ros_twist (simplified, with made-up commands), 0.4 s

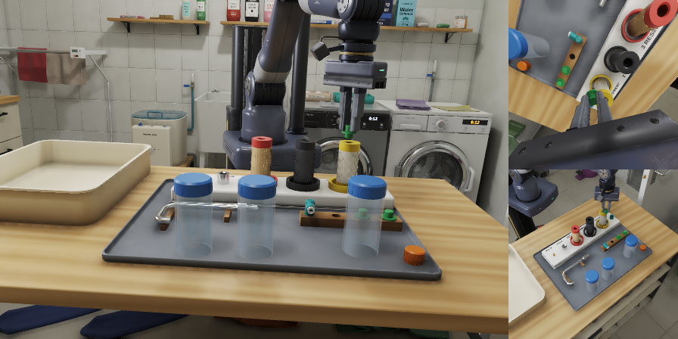R 622 31 181, 1 0 -100, -86 -50 0, 14. Camera 1370 -334 318, -93 22 -28, 22 98 3

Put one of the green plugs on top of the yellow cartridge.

twist: {linear: {x: -0.060, y: 0.035, z: -0.007}, angular: {x: 0.00, y: 0.00, z: 0.00}}
gripper: {position: 0.000}
